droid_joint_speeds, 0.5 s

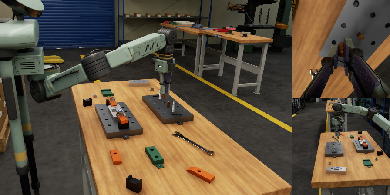R joints 59 115 -81 81 -66 102 -94, 747 -136 131, -1 -1 -100, 86 51 -1, 9. Torso joints 595. Base. Camera 283 -1236 540, 30 88 -35, 95 -31 3

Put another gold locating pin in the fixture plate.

[-0.36, -0.09, -0.18, -0.03, -0.07, -0.16, 0.25, 1.00, -0.001, 0.000, 0.000, 0.000]
